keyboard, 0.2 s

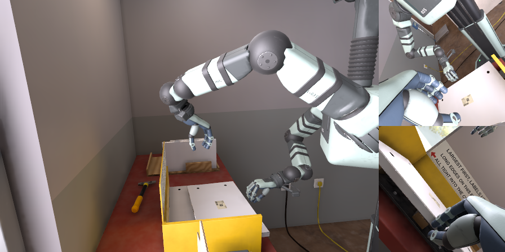R 250 527 839, -55 84 -6, -83 -55 -13, 6, tips 13 29 105, 17 46 106, 4 50 106, -11 51 102. L 27 230 690, -5 100 1, -89 -4 -45, 36, tips 12 -15 104, 18 -64 105, 3 -64 105, -10 -64 102. Base. Camera 576, -1 22 97, 100 4 0

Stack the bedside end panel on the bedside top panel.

R> a1 s21 e1 l7 x6 thumb 0 3 0 index 0 -1 0 middle 0 -3 0 ring 0 -3 0 L> x1
